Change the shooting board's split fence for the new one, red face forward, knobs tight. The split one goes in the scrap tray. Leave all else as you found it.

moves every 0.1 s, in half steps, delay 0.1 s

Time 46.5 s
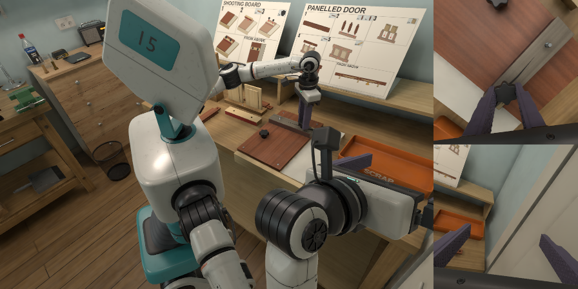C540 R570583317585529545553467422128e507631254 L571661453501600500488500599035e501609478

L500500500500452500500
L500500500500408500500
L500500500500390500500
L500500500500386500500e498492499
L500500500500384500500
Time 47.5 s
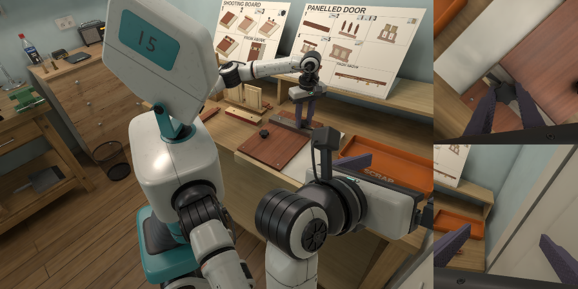C540 R570583317585529545553467422128e507631254 L571660453500600501405500469035e501607477

L500500500500386500500
L500500500501386498500
L502500501501386498500
L502500501501384498500
L502500501501384498500
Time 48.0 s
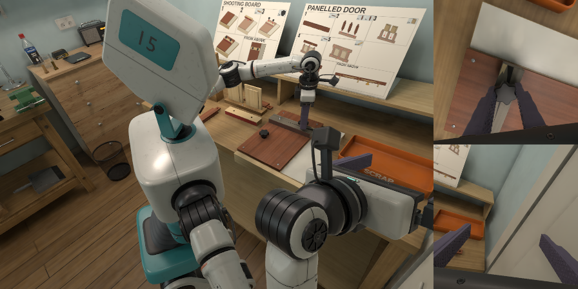C540 R570583317585529545553467422128e507631254 L571660453499600500484500401035e501607477

L502500501501386498500
L502500501501386498500
L502500501501384498500e496486501
L502500501501384498500
L502500501501386498500
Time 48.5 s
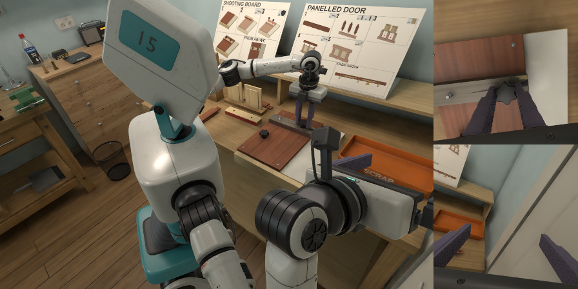C540 R570583317585529545553467422128e507631254 L571660453499600500581500441035e501605477

L502500501502386499500
L502500501502386499500
L500500500502386499500
L499500502502392499514
L499500502502432501500
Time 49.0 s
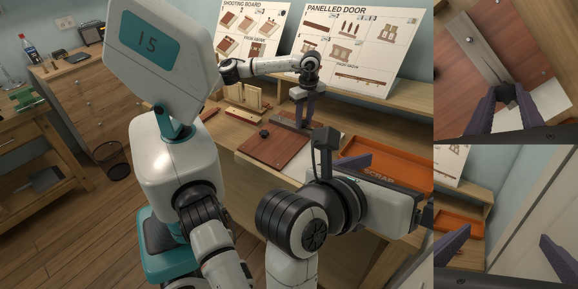C540 R571583317585529545553467422128e507631254 L571660453500600499590500543035e501603477

hold
hold
L500500500
hold
hold
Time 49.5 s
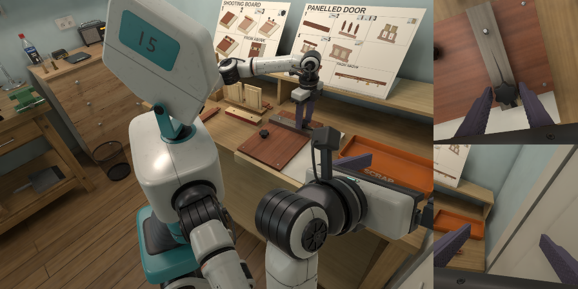C540 R570583317585529545553467422128e507631254 L571660453500600500580500560049e501603477

hold
L500500500500548500500
L500500500500596500500
L500500500500614500500
L500500500500614500500
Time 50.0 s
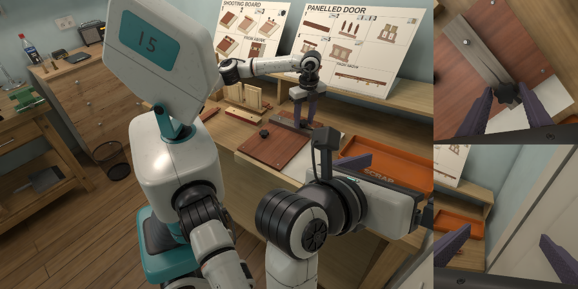C540 R570583317585529545553467422128e507631254 L571660453500600500598500517049e501604477

L500500500500614500500
L500500500500614500500
L500500500500614500500
L500500500500616500500
L500500500500616500500
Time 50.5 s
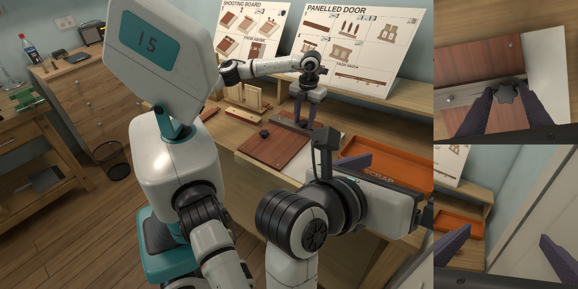C540 R570583317585529545553467422128e507631254 L571660453500600500561500421049e501605477

L500502500500614500500
L500500500500614500500
L502500501500614500500
L502500501500614500500
L500500500500614500500
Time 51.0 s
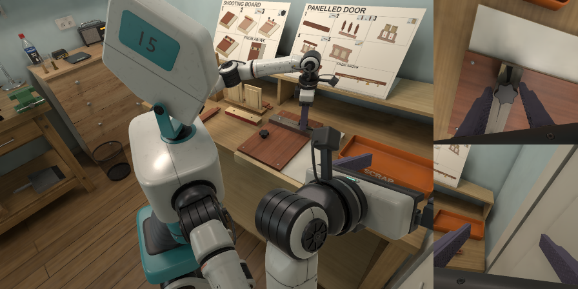C540 R570583317585529545553467422128e507631254 L571660453500600500458500409049e501606477

L500500500500616500500
L500500500500616500500
L500500500500614500500
L498500499502614501500
L500500500502614501500
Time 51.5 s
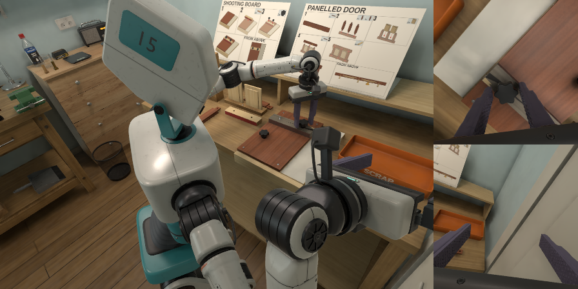C540 R570583317585529545553467422128e507631254 L571660453501600500400501496049e501607477

L500500500499614502500
L500500500499614502500
L500500500500614500500
L500500500500616500500
L500500500500608500477
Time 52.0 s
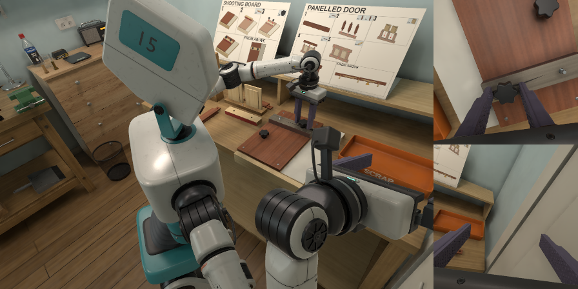C540 R570583317585529545553467422128e507631254 L571660453500600500450500587049e502608477

L500500500500566500500
hold
hold
L500500500500500500500
hold
